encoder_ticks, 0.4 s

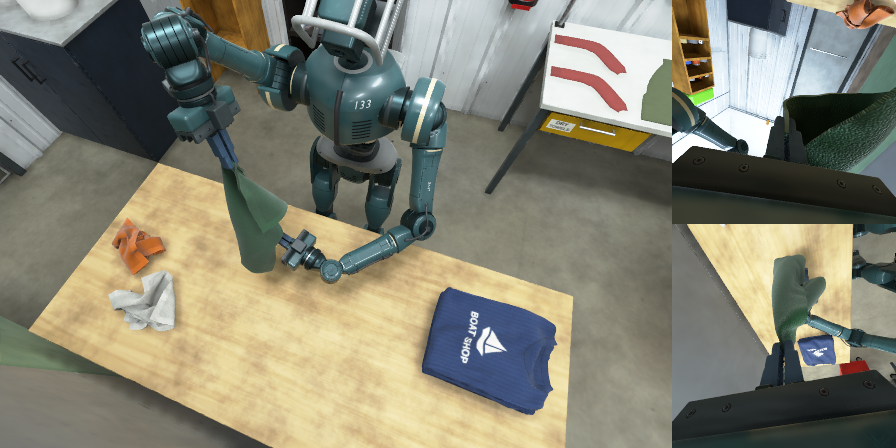R joints 141 22 -104 64 -47 96 142, 476 -90 1440, 21 25 -94, -98 11 -19, 4. L joints 40 15 -52 75 139 -60 -94, 445 -95 1071, -20 -97 16, 98 -20 0, 3. Torso joints 494. Base. Camera 772 259 1936, -43 -19 -88, -36 93 -3
3654,2294,866,2781,1510,3142,3659,4,2502,2223,1454,2896,3631,1361,984,3,494,0,0,2048

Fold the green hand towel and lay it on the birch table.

3637,2332,895,2826,1483,3165,3479,0,2513,2322,1444,2993,3586,1387,1061,0,494,0,0,2048
